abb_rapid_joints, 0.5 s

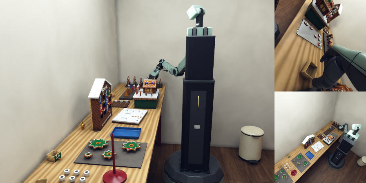R joints -32 43 61 43 -103 -114, 549 456 935, 17 29 -94, -87 49 0, 47, tips 19 11 149, 20 101 150, 8 52 89, -13 48 80. Torso joints 665. Base. Camera -2170 210 1611, 95 15 -28, 15 -99 -2
MoveAbsJ [-32.1,43.1,61.4,42.6,-103.5,-114.2], vmax, fine, tool0;
g_MoveTo 46.6;
Set_thumb [19.4,10.9,148.7];
Set_index [19.5,101.0,150.2];
Set_middle [8.0,52.1,89.4];
Set_ring [-13.4,48.4,79.7];
Set_torso [664.9];
Set_base [0.0,0.0,0.0];

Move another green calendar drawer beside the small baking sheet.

MoveAbsJ [-32.2,43.1,60.3,42.4,-102.8,-115.3], vmax, fine, tool0;
g_MoveTo 46.9;
Set_thumb [19.5,10.6,148.7];
Set_index [19.4,101.0,150.2];
Set_middle [8.0,52.1,88.8];
Set_ring [-13.3,48.1,79.4];
